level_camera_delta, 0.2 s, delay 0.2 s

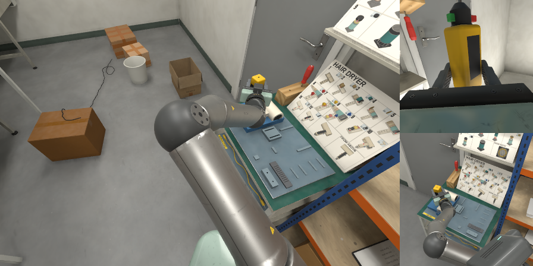R 238 480 646, 26 11 96, -97 0 26, 55. Camera 1546, 0 78 62, 100 0 0

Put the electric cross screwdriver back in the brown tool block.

R500496501499495500490
